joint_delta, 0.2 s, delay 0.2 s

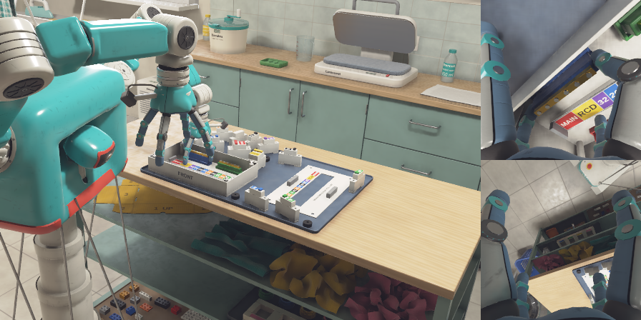R joints 128 58 -95 102 -51 87 155, 392 -149 367, 0 0 -100, 0 100 0, 126, tips 0 -73 123, 72 0 123, 0 72 123, -72 0 123. L joints 44 119 -90 126 -92 41 -1, 206 547 36, 0 2 -100, 95 -33 0, 84, tips 0 49 123, 82 0 119, 0 -48 123, -76 0 122. Torso joints 449. Base. Camera 739 -1026 756, -22 89 -40, 97 25 4

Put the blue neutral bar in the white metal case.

L496494497497493494505485t500488499i502500498m500516499r500500500 B500500500
